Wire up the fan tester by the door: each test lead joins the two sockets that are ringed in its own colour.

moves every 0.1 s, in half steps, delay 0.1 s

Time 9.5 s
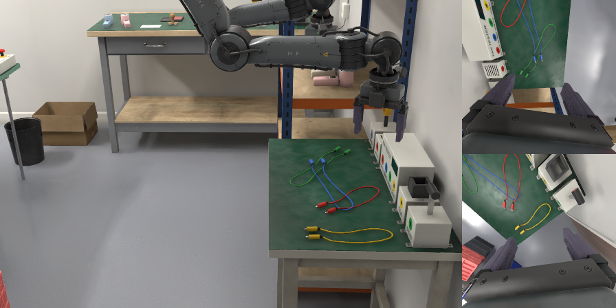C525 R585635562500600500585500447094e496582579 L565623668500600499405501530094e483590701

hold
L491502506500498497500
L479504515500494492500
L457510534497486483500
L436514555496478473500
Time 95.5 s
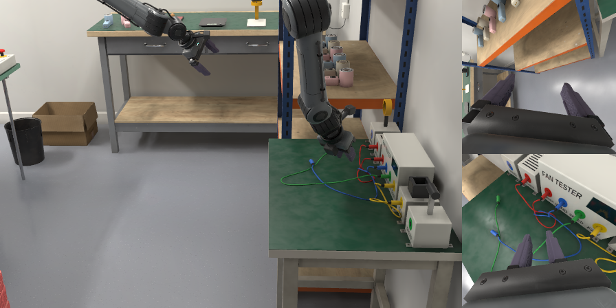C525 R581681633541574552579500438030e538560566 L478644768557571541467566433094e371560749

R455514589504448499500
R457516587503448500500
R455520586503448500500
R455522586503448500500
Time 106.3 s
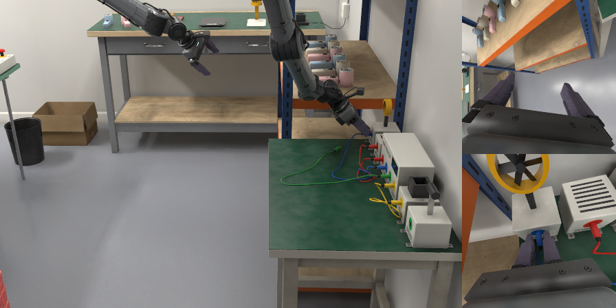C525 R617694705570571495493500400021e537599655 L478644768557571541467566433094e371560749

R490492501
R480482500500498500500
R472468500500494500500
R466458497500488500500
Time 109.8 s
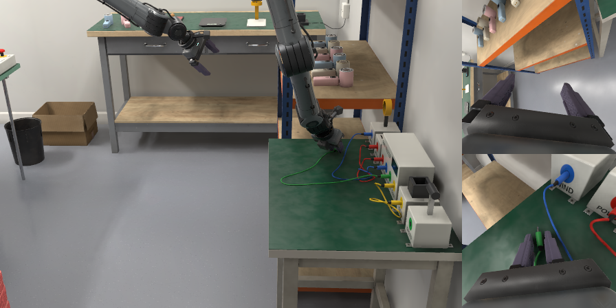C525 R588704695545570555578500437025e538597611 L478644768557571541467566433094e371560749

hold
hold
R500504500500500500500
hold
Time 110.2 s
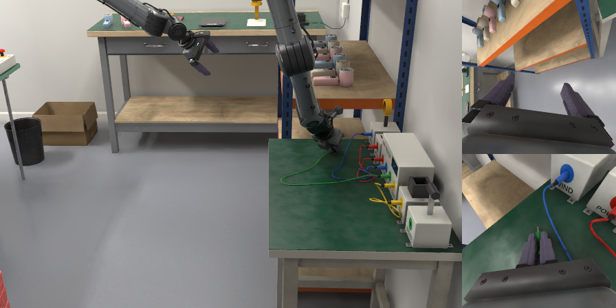C525 R588704695544570555578500437011e538597611 L478644768557571541467566433094e371560749

hold
R500492500
R499480499
R500464492500502500500
R502454479500504500500
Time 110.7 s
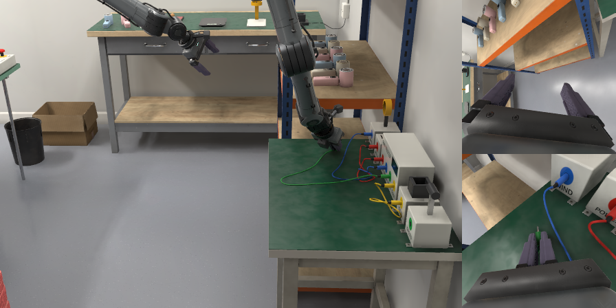C525 R588702695544571555578500437011e539596609 L478644768557571541467566433094e371560749

R503462449500510500500
R504478421500516500500
R501490398500520500500
R504496387500522500500e472472443
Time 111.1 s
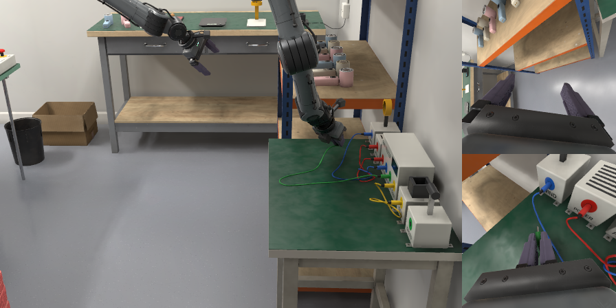C525 R589694684548571551573500432011e538591597 L478644768557571541467566433094e371560749

R504498381501524499500
R504500381501524499500
R504500381500524500500
R505500380500526500500
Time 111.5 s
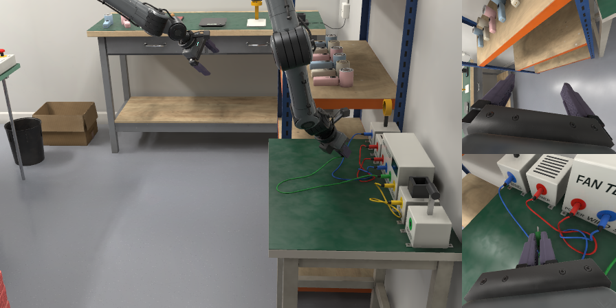C525 R589694658557570543560500420011e532585586 L477644768557571541467566433094e371560749

R504498381500526500500
R502500380499524499500
R504500378499524499500
R504500381500524500500
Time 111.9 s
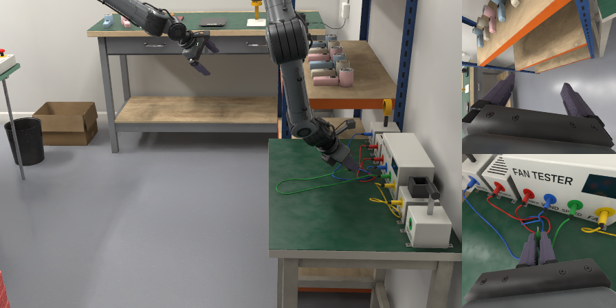C525 R590693632564571531544500410011e529578578 L478644768557571541467566433094e371560749

R502500383500524500500
R501498381500524500500
R502498380500524500500
R502500380499524501500
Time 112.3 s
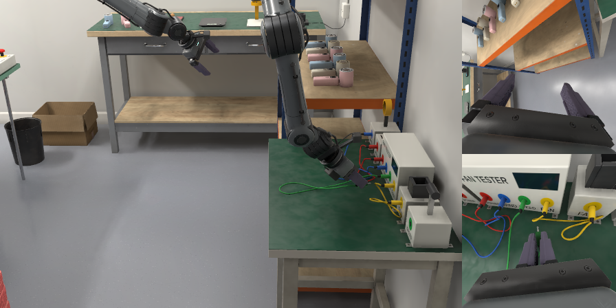C525 R591693605568570519526501404011e525573573 L478644768557571541467566433094e371560749

R502500380499524501500
R502500380499524499500
R501500381499524499500
R502500388500524500500
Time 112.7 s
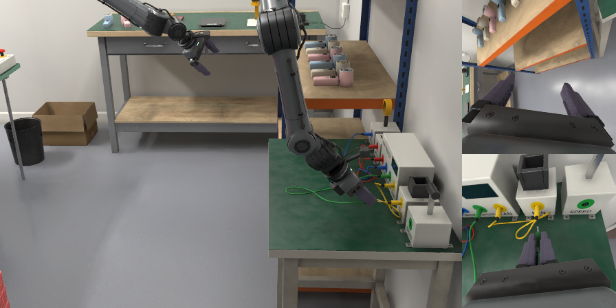C525 R591693578570571506509500400011e523571570 L478644768557571541467566433094e371560749

R514502408500520500500
R526506432500514500500
R534506464
R534506486499502501500
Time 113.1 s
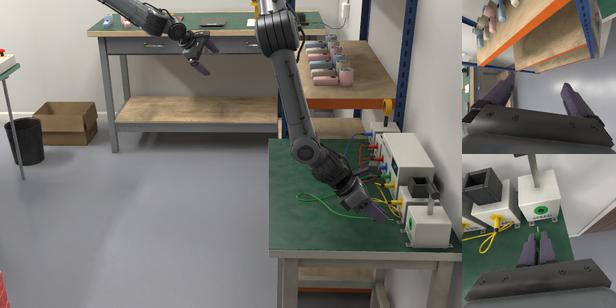C525 R594694558571570496494501400011e523573572 L477644768557571541467566433094e371560749

R525504497
R514500500
R506500497
R504500499
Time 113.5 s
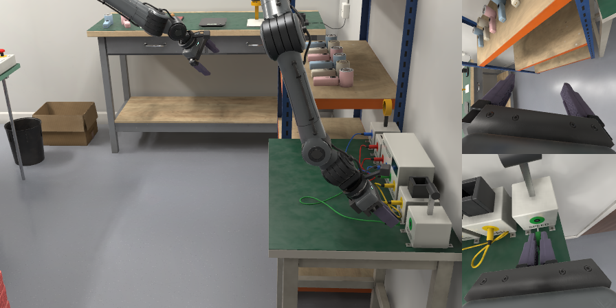C525 R600694556570571495493500400011e526575574 L478644768557571541467566433094e371560749

hold
hold
hold
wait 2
R507500501
